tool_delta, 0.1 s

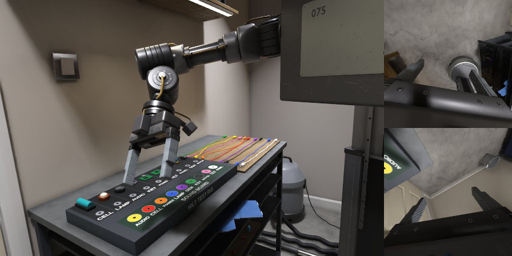R -98 176 446, -15 79 -60, 74 -31 -60, 110. L 176 80 7, 0 100 0, -45 0 89, 110. Base. Camera 364, -1 19 98, 100 5 0

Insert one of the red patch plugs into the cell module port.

R501500498500500500500 L499501499500500500500 B500500442
